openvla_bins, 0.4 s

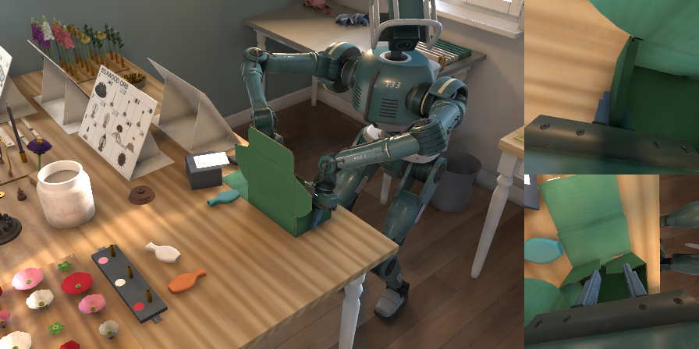R 23 -14 1795, 10 77 63, 77 -46 44, 41. L 155 154 1679, -25 90 37, -64 -44 63, 9. Base. Camera 1109, 0 -82 -57

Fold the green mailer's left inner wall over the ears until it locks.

130 116 125 125 99 108 94 139 127 116 128 128 128 0 128 128 128
